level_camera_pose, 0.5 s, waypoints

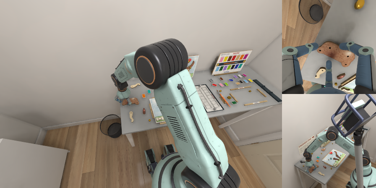R -120 642 394, 0 100 0, 98 0 19, 62, tips 0 -39 141, 34 19 141, -34 19 141. Base. Camera 665, 0 81 58, 100 0 0
R470660348500600500598500519062t500500500i500500500m500500500 B500500500

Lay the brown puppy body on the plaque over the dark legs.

R470664349500600500598500519061t500502498i498499497m502499497
